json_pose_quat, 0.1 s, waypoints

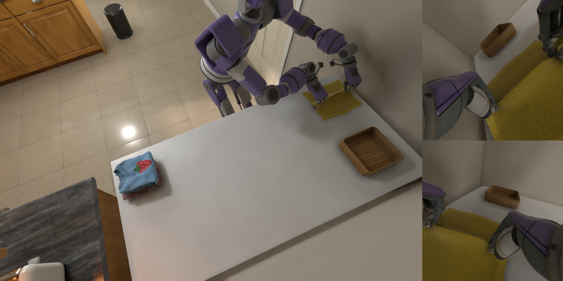R 471 179 835, 20 32 -93, 88 -47 3, 0, tips 14 40 123, 16 56 125, 6 45 63, -10 43 56. L 549 329 836, 10 12 -99, -88 47 -3, 0, tips 16 -40 123, 16 -55 124, 7 -45 62, -10 -43 56. Base. Camera 565 -756 1833, -37 30 -88, 75 66 -9
{"right": {"position": [0.471, 0.179, 0.835], "rotation": [0.085, -0.840, -0.509, -0.170], "gripper": 0.000, "thumb": [0.014, 0.040, 0.123], "index": [0.016, 0.056, 0.125], "middle": [0.006, 0.045, 0.063], "ring": [-0.010, 0.043, 0.056]}, "left": {"position": [0.549, 0.329, 0.836], "rotation": [0.074, -0.514, 0.854, 0.026], "gripper": 0.000, "thumb": [0.016, -0.040, 0.123], "index": [0.016, -0.055, 0.124], "middle": [0.007, -0.045, 0.062], "ring": [-0.010, -0.043, 0.056]}, "base": [0.000, 0.000, 0.000]}

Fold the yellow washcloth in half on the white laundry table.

{"right": {"position": [0.471, 0.179, 0.841], "rotation": [0.083, -0.839, -0.509, -0.173], "thumb": [0.020, 0.072, 0.106], "index": [0.023, 0.023, 0.105], "ring": [-0.010, 0.042, 0.057]}, "left": {"position": [0.549, 0.329, 0.842], "rotation": [0.074, -0.517, 0.852, 0.028], "thumb": [0.020, -0.072, 0.106], "index": [0.024, -0.024, 0.105], "middle": [0.007, -0.045, 0.063], "ring": [-0.010, -0.042, 0.057]}}
